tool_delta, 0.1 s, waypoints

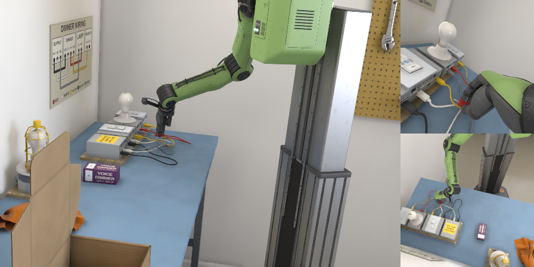R -107 622 1971, -7 99 9, 4 -9 99, 6, tips 14 34 124, 24 55 125, 6 56 125, -10 43 56. Base. Camera 701, 3 30 95, 100 -9 0

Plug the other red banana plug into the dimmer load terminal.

R505508502498500508494t505525490i497487494m499489494r500500500 B500500500
